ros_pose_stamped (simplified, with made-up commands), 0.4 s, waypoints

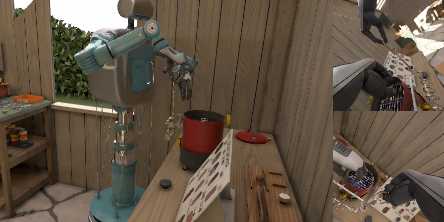R 496 -310 1219, 0 0 -100, 98 21 0, 0, tips 15 43 123, 21 52 125, 4 52 124. L 490 -189 1126, 22 -22 -95, -63 71 -31, 21, tips 15 -29 125, 21 -64 125, 4 -65 125. Base. Camera 1004 -1293 1401, -46 84 -27, 87 49 6
right_pose: {position: {x: 0.4959, y: -0.3098, z: 1.2191}, orientation: {x: -0.628, y: -0.778, z: 0.001, w: 0.001}}
right_gripper: {position: 0.0000}
right_thumb: {thumb_x: 0.0150, thumb_y: 0.0431, thumb_z: 0.1230}
right_index: {index_x: 0.0211, index_y: 0.0521, index_z: 0.1249}
right_middle: {middle_x: 0.0039, middle_y: 0.0519, middle_z: 0.1242}
left_pose: {position: {x: 0.4902, y: -0.1885, z: 1.1260}, orientation: {x: -0.353, y: 0.922, z: -0.144, w: 0.065}}
left_gripper: {position: 0.0206}
left_thumb: {thumb_x: 0.0149, thumb_y: -0.0288, thumb_z: 0.1245}
left_index: {index_x: 0.0213, index_y: -0.0644, index_z: 0.1250}
left_middle: {middle_x: 0.0037, middle_y: -0.0646, middle_z: 0.1251}
base: {forward: 0.0000, left: 0.0000, turn_left: 0.000}

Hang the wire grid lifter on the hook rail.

right_pose: {position: {x: 0.4959, y: -0.3098, z: 1.1891}, orientation: {x: -0.626, y: -0.780, z: 0.002, w: -0.001}}
right_thumb: {thumb_x: 0.0160, thumb_y: 0.0465, thumb_z: 0.1225}
right_index: {index_x: 0.0208, index_y: 0.0492, index_z: 0.1236}
right_middle: {middle_x: 0.0038, middle_y: 0.0512, middle_z: 0.1245}
left_pose: {position: {x: 0.4908, y: -0.1888, z: 1.1262}, orientation: {x: -0.353, y: 0.922, z: -0.144, w: 0.065}}
left_gripper: {position: 0.0205}
left_thumb: {thumb_x: 0.0151, thumb_y: -0.0291, thumb_z: 0.1237}
left_index: {index_x: 0.0213, index_y: -0.0645, index_z: 0.1250}
left_middle: {middle_x: 0.0037, middle_y: -0.0646, middle_z: 0.1250}
base: {forward: 0.0001, left: -0.0002, turn_left: 0.000}
